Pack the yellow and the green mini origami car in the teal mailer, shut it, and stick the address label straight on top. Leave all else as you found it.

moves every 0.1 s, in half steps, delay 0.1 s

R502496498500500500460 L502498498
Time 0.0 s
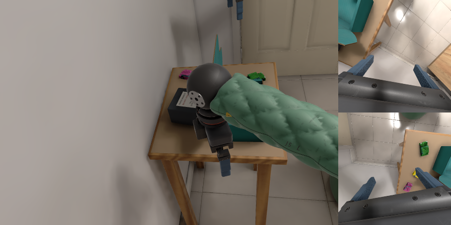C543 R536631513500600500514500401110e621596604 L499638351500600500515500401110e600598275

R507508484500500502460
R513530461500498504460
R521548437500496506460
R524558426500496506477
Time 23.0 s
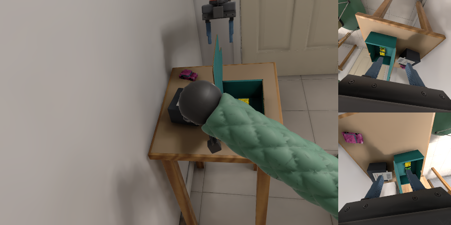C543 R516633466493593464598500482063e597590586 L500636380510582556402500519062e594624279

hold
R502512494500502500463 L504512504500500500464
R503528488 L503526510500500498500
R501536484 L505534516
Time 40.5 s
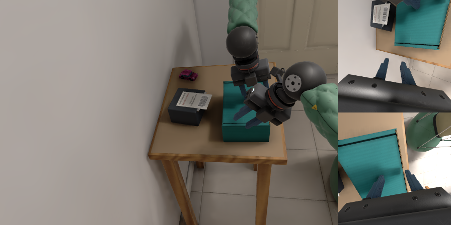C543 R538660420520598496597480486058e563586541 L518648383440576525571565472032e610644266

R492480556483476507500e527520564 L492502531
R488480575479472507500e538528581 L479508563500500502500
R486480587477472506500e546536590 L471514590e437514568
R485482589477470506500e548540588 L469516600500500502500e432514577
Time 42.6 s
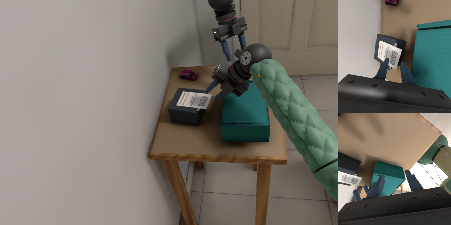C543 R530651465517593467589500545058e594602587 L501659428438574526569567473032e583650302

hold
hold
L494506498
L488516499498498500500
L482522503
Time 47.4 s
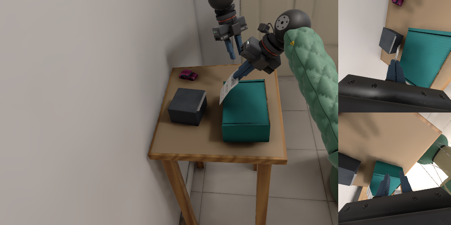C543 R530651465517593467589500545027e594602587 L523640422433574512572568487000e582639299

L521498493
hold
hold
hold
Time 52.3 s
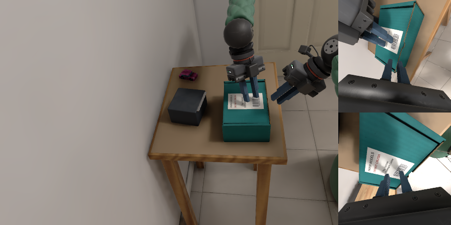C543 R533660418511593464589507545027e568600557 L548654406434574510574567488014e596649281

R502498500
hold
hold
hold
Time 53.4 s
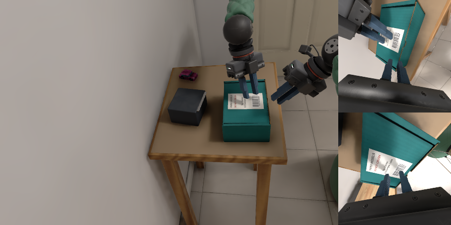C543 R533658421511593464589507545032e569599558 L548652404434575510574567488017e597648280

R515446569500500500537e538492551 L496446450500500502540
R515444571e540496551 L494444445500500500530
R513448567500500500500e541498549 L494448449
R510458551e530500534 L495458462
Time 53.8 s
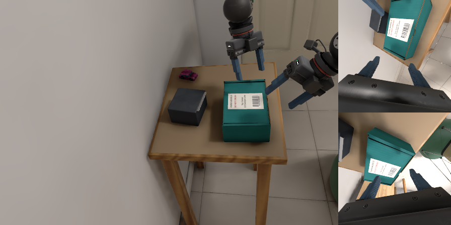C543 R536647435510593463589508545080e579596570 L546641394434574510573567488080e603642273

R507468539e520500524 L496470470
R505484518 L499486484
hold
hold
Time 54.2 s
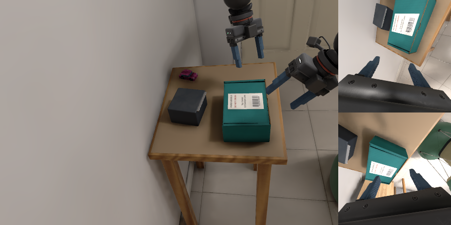C543 R537642443510593463589508545080e585596577 L545636389434574510573567488080e606638268

R502496498
hold
hold
hold
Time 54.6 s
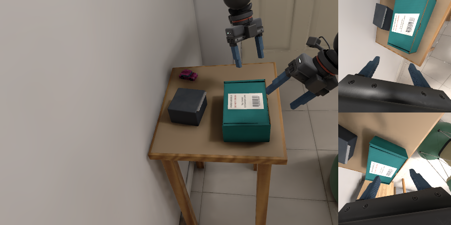C543 R537642443510593464589508545080e585596577 L545637389434574510573567488080e606638268

R502496498
hold
hold
hold
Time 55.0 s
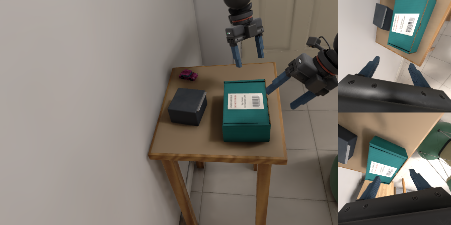C543 R537642442510593464589508545080e585595577 L545637389434574510573567488080e606638268

hold
hold
hold
hold
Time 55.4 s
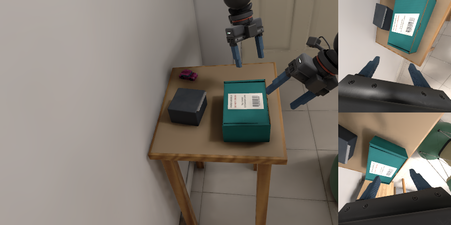C543 R537642442510593464589508545080e585595577 L545637389434574510573567488080e606638268

done
